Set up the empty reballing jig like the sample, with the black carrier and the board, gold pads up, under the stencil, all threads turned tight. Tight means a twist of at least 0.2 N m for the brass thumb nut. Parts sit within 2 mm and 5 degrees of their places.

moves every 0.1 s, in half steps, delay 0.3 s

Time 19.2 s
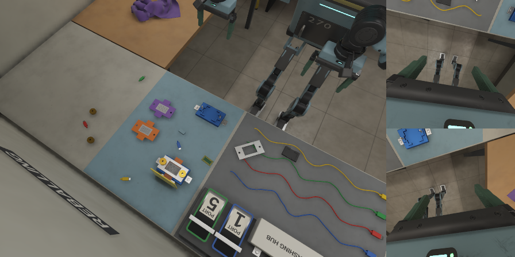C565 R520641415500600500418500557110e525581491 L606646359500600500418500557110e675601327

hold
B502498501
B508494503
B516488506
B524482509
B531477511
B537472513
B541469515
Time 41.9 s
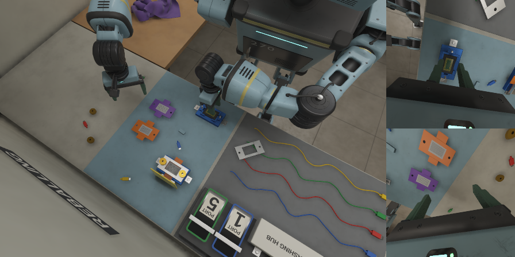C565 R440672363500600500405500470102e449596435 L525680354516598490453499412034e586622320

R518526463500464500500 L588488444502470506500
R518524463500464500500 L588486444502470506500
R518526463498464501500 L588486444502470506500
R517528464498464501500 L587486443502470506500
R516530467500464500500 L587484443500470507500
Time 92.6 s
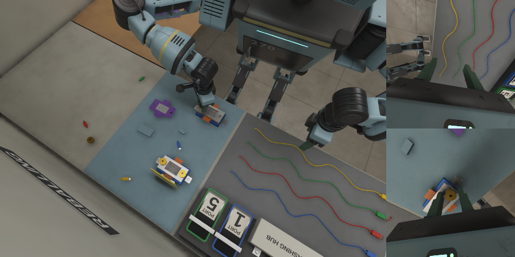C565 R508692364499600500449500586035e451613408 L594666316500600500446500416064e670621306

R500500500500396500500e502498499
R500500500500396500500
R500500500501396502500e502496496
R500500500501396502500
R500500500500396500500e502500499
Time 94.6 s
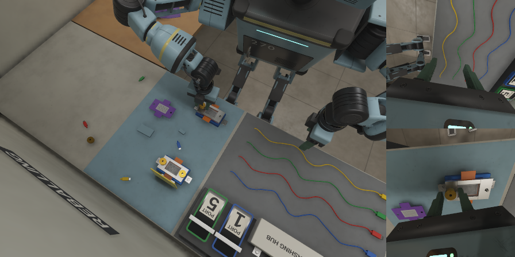C565 R508692364499600499595501468028e452609407 L594666316500600500446500416064e670621306

R500500500500606500500
R500500500500606500500
R500500500500604500500e498506501
R500500500500604500500
R500500500500604500500e498506501
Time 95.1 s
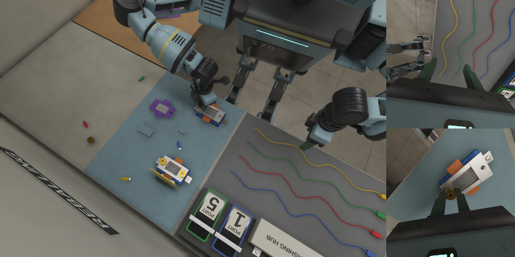C565 R508692364499600500531500405025e451610407 L594666316500600500446500416064e670621306

R500500500500604500500
R499500498500606500500e500504500
R499500498498606501500
R499500498498604501500e498508501
R499500498500604500500
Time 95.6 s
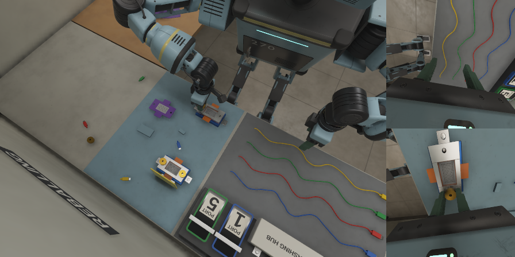C565 R508692364499600500438499422025e451611408 L594666316500600500446500416064e670621306

R499500498500606500500e500506500
R499500498498606501500
R499500498498606501500e498506501
R499500498500602500500
R499500498500578500500
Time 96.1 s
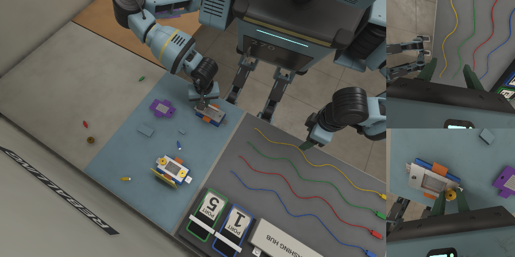C565 R508692364499600500400499510025e451612408 L595667316500600500446500416064e670621306

R500500500500484500500e500500500 L500500500
hold
hold
hold
hold
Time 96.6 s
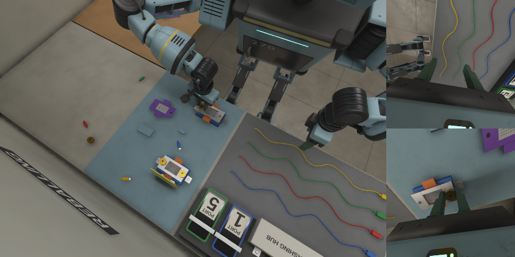C565 R508692364499600500413499549026e451613408 L594667316500600500446500416064e670621306

R501500502500522500500
R501500502500546500500
R500500500500556500500
R500500500500554500500e498506501
R500500500500534500500
hold
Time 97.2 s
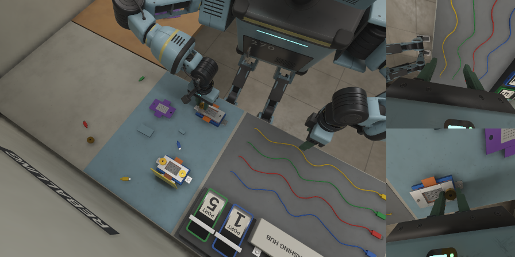C565 R508692364499600500425500566026e451613408 L594666316500600500446500416064e670621306

hold
R500500500500500500510
hold
hold
hold
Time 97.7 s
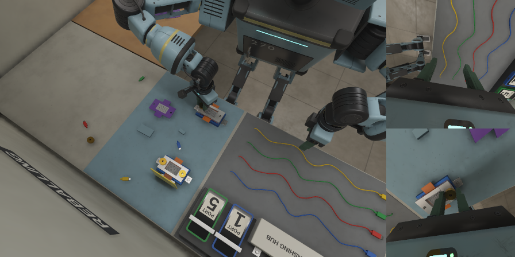C565 R508692364499600500440500580026e450614408 L594666316500600500446500416064e670621306

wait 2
R500492500
R500484500
R500476500
R500472500
R499478498
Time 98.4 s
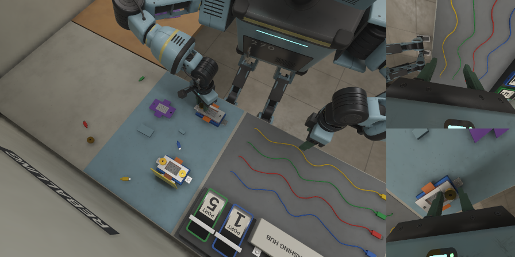C565 R508691364499600500440500580036e450612409 L594666316500600500446500416064e670621306

R500486500
hold
R500498500
hold
hold
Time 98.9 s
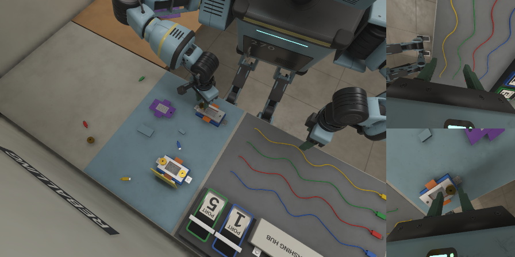C565 R508685364499600500440500580036e451610410 L594666316500600500446500416064e670621306

B500499505
B499495518
B498489536
B497485550
B497483558
B497483558
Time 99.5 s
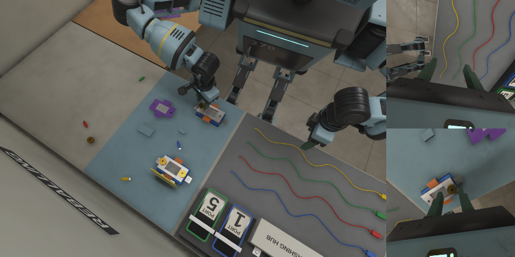C565 R510685362499600500437500578036e450610403 L598667317500600500449500414064e675621312

B497485550
B498489536
B499494519
hold
hold
